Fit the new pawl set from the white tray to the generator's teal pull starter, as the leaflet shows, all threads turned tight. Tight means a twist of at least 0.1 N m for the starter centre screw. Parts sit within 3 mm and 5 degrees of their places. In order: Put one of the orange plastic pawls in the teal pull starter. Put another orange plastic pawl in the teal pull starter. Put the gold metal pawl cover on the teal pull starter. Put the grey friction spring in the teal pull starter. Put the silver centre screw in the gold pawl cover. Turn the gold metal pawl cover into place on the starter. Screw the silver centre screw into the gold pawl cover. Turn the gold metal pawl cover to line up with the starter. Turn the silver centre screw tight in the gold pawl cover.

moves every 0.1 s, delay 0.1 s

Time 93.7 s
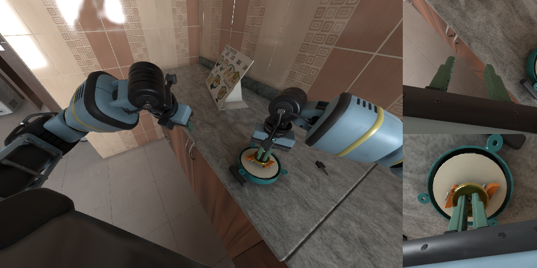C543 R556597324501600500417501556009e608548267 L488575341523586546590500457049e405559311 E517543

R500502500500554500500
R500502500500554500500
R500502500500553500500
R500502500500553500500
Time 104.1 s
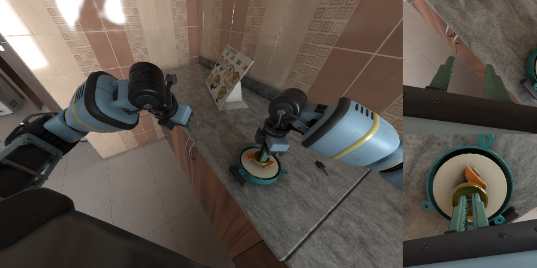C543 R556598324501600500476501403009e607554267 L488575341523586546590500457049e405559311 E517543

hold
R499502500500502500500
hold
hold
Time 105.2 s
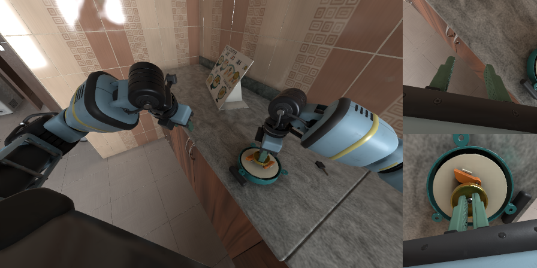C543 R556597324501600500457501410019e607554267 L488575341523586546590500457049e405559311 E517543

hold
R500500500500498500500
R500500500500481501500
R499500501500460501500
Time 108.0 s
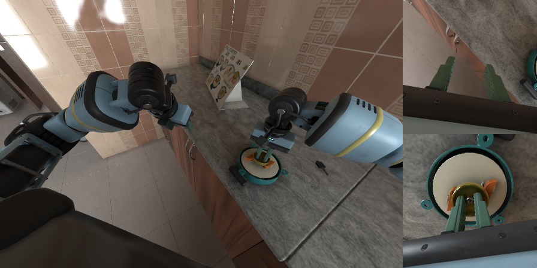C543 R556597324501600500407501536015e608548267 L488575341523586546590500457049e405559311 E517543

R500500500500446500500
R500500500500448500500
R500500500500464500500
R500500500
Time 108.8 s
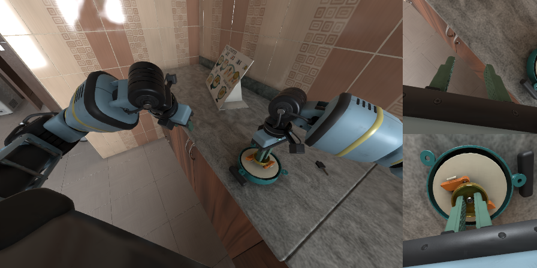C543 R556597324501600500410501456015e608548267 L488575341523586546590500457049e405559311 E517543

hold
hold
hold
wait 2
R500501500500522500500
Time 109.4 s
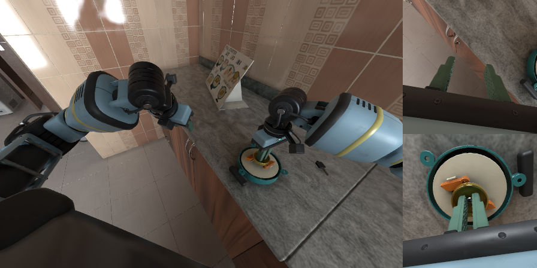C543 R556597324501600500410501457009e608548267 L488575341523586546590500457049e405559311 E517543

R500501500500544500500
R500501500500553500500
R500501500500553499500e500499500
R500501500500554499500
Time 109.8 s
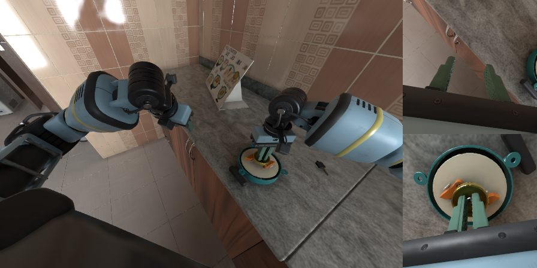C543 R556597324500600500401500517009e608548267 L488575341523586546590500457049e405559311 E517543

R500501500500554500500
R500501500500554500500
R500501500500554500500
R499501500500553499500
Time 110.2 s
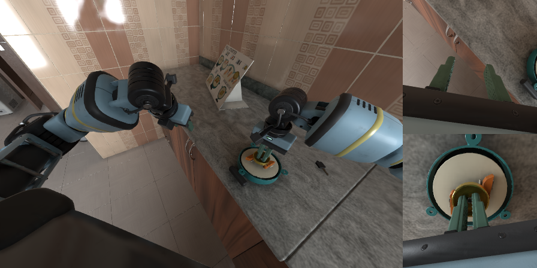C543 R556597324500600500443500582009e608549267 L488575341523586546590500457049e405559311 E517543

R499501500500553499500
R499501500500554500500
R500501500500554500500
R500501500500554500500
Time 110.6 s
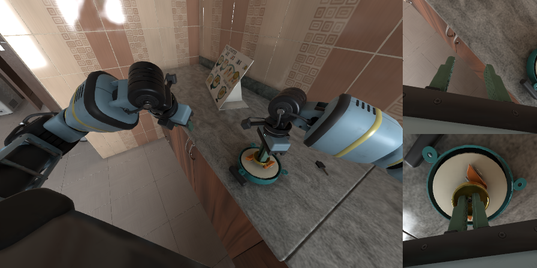C543 R556597324501600500519500598009e607550267 L488575341523586546590500457049e405559311 E517543

R500502500500554500500
R499502500500554499500
R499502500500553499500e499499500
R500502500500553500500
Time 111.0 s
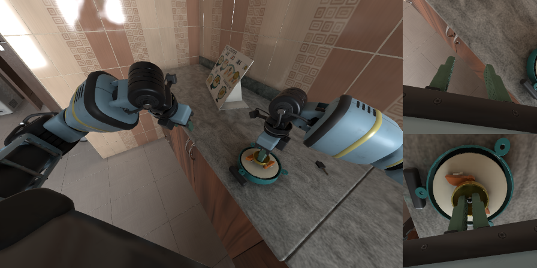C543 R556597324501600500584499554009e607550267 L488575341523586546590500457049e405559311 E517543

R500502500500554500500
R500502500500554499500
R500502500500554499500
R500502500500554499500
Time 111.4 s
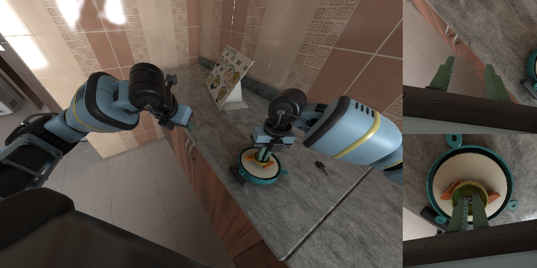C543 R556598324501600500598500478009e607552267 L488576341523586546590500457049e405559311 E517543

R500502500500554500500
R500502500500554500500
R500502500500554500500
R500502500500553499500
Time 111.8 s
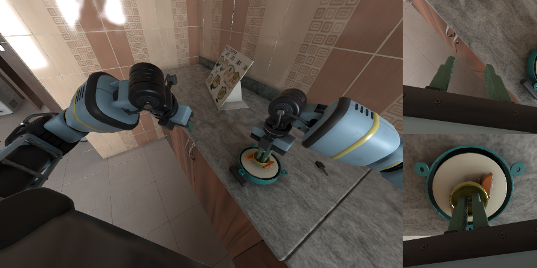C543 R556598324500600500552500415009e607553267 L488576341523586546590500457049e405559311 E517543

R500502500500554499500
R500502500500554500500
R500502500500550500500
R500502500499531500500
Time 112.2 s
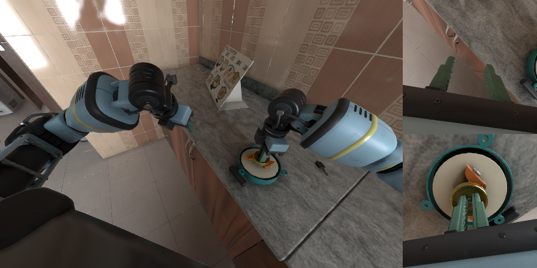C543 R556598324501600501476501403009e607555267 L488576341523586546590500457049e405559311 E517543

R500502500499512500500
hold
hold
R500500500500500500500
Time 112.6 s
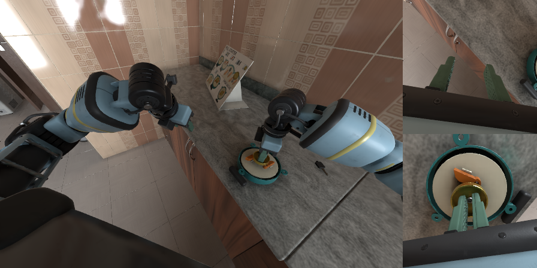C543 R556598324501600500457500410009e606555267 L488576341523586546590500457049e405559311 E517543

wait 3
R500500500500500500510
R500500500500500500506
R500500500500498500500
R500500500500480500500e502489500
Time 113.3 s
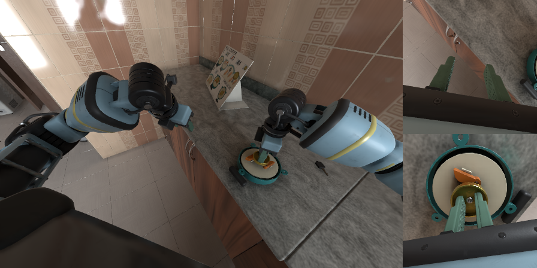C543 R556598324501600500458500409015e606555267 L488576341523586546590500457049e405559311 E517543

R500501500500459500500
R500500500500447501500
R500500500500444501500
R500500501500444500500
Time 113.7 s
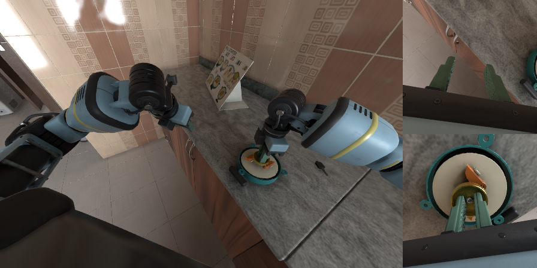C543 R556598324500600500517500401015e607552267 L488576341523586546590500457049e405559311 E517543

R500500500500444500500
R500500500500444500500
R500500500500444501500e501494500
R500500500500444501500
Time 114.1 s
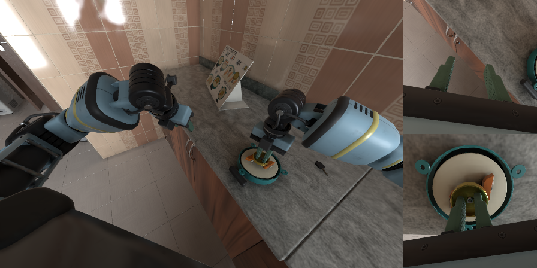C543 R556598324501600500584499446015e607551267 L488576341523586546590500457049e405559311 E517543

R500500500500444500500
R500500500500443500500
R500500500500443501500
R500500500500444501500
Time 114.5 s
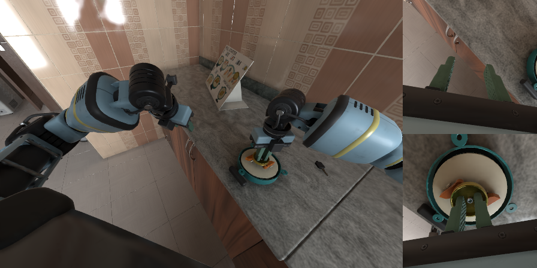C543 R556598324501600500596499527015e608550267 L488576341523586546590500457049e405559311 E517543

R500500500500444500500
R500500500500444500500
R500500500500444501500
R500500500500444501500
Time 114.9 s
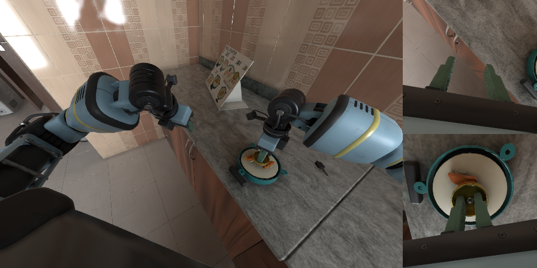C543 R556598324501600500545500589015e608549267 L488576341523586546590500457049e405559311 E517543

R500500500500444500500
R500500500500444500500
R500500500500444500500
R500500500500444501500
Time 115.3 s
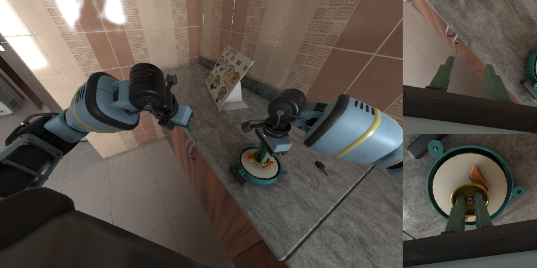C543 R556598324501600500464500593015e608549267 L488576341523586546590500457049e405559311 E517543

R500500500500444501500
R500500500500444500500
R500500500500445500500e500495501
R499502500500462500500
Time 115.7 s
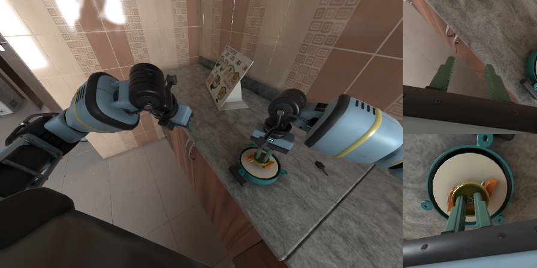C543 R556598324501600500407500537015e608548267 L488576341523586546590500457049e405559311 E517543

R500504500500485500500
R500505500
hold
hold
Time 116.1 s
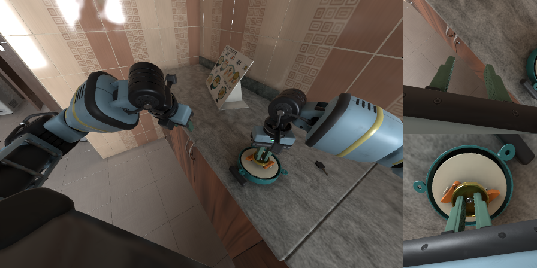C543 R556598324500600501401500514015e608547267 L488575341523586546590500457049e405559311 E517543

R500505500499500500485
hold
hold
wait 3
R500505500500517500500
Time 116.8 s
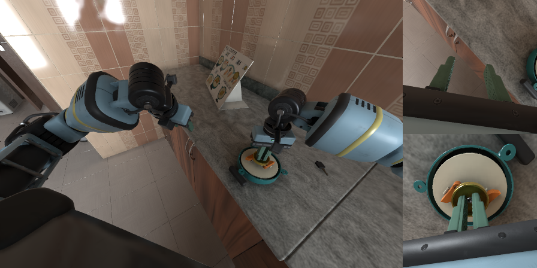C543 R556598324500600500401500513010e608547267 L488575341523586546590500457049e405559311 E517543

R500505500500532500500
R500505500499538500500
R500505500499538500500
R500505500500539500500
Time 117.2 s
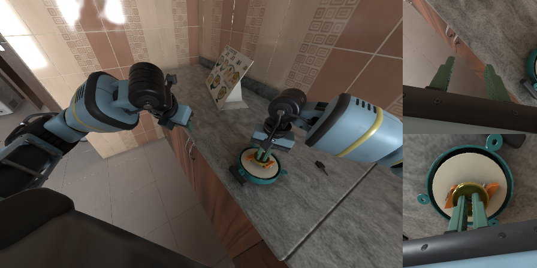C543 R556598324500600500415500553010e608547267 L488575341523586546590500457049e405559311 E517543

R500505500500537500500
R500505500499529500500
R500505500499519500500
R500505500500515500500
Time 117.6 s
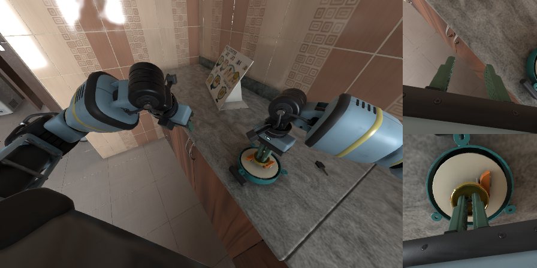C543 R556598324500600500447500585010e608548267 L488575341523586546590500457049e405559311 E517543

R500505500500514500500
R500505500499514500500
R500505500499515500500
R500505500500523500500
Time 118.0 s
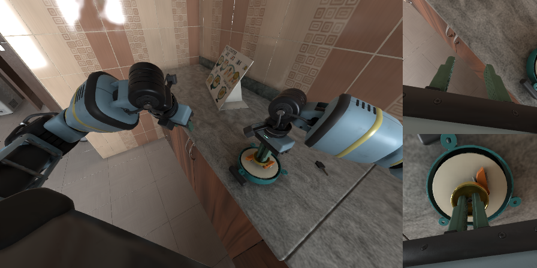C543 R556598324500600500465500594010e608548267 L488575341523586546590500457049e405559311 E517543

R500505500500531500500
R500505500499528500500
R500505500499519500500
R500505500499515500500
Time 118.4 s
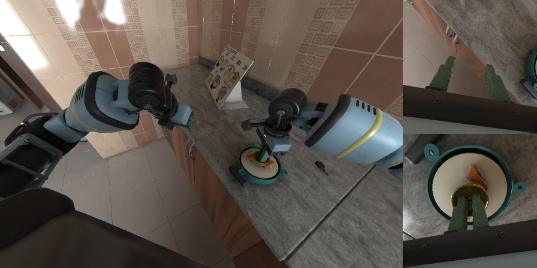C543 R556598324500600500500500600010e608549267 L488575341523586546590500457049e405559311 E517543

R500505500500514500500
R500505500500514500500
R500505500499514500500
R500505500499514500500
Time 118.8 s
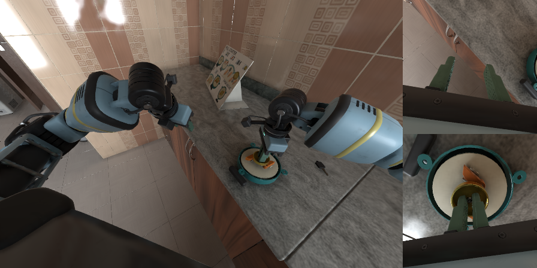C543 R556598324500600501519499598010e608549267 L488575341523586546590500457049e405559311 E517543

R500505500499513500500
R500505500500513500500
R500500501500499500500
hold
